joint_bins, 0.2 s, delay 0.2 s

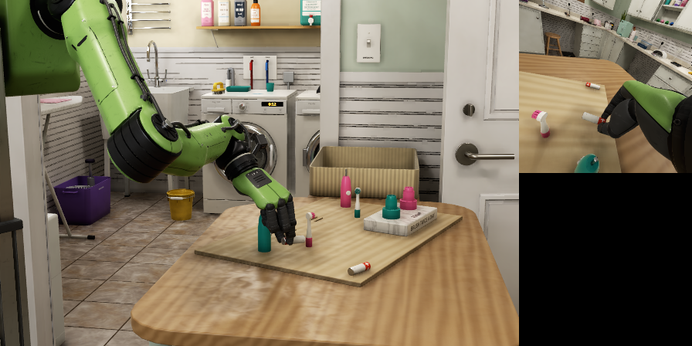R joints -26 47 125 -104 129, 291 -446 915, 23 -13 -96, -25 -97 7, 2, tips 15 34 125, 16 58 126, 6 44 69, -10 40 60. Torso joints 796. Base. Camera -711 -1299 1292, 72 66 -19, 67 -74 -1

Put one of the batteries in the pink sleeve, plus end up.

135 134 127 133 99 0 128 127 128 128 128 128 128 128 128 128 128 128 128 128 128 128
